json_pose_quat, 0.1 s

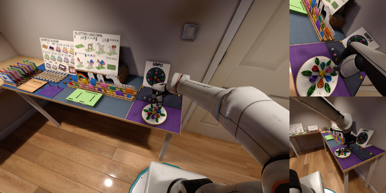R 506 216 62, 0 1 -100, 82 57 0, 2, tips 21 49 177, 22 82 178, 9 62 97, -14 59 86, -31 57 79. Camera 19 177 611, 68 17 -71, 25 -97 0
{"arm": {"position": [0.506, 0.216, 0.062], "rotation": [0.003, -0.466, -0.885, -0.003], "gripper": 0.002, "thumb": [0.021, 0.049, 0.177], "index": [0.022, 0.082, 0.178], "middle": [0.009, 0.062, 0.097], "ring": [-0.014, 0.059, 0.086], "little": [-0.031, 0.057, 0.079]}}

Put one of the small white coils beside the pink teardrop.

{"arm": {"position": [0.505, 0.216, 0.058], "rotation": [0.002, -0.470, -0.883, -0.003], "gripper": 0.000, "thumb": [0.021, 0.054, 0.175], "index": [0.023, 0.080, 0.177], "ring": [-0.015, 0.059, 0.086], "little": [-0.030, 0.057, 0.079]}}
